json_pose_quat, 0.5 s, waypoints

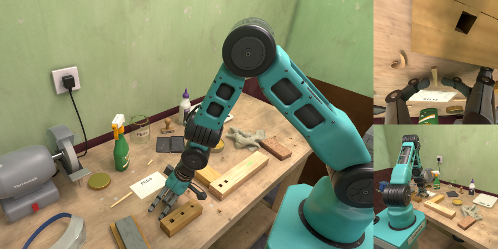R 458 120 821, 33 5 -94, -6 100 3, 18, tips 0 -17 108, 19 83 112, 0 16 109, -19 82 112. Camera 148 597 1466, 41 -73 -54, -85 -52 7
{"arm": {"position": [0.458, 0.120, 0.821], "rotation": [0.168, -0.029, 0.985, 0.021], "gripper": 0.018, "thumb": [0.000, -0.017, 0.108], "index": [0.019, 0.083, 0.112], "middle": [0.000, 0.016, 0.109], "ring": [-0.019, 0.082, 0.112]}}

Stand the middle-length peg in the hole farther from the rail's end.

{"arm": {"position": [0.458, 0.120, 0.816], "rotation": [0.171, -0.029, 0.985, 0.021], "index": [0.019, 0.087, 0.108], "ring": [-0.019, 0.086, 0.109]}}
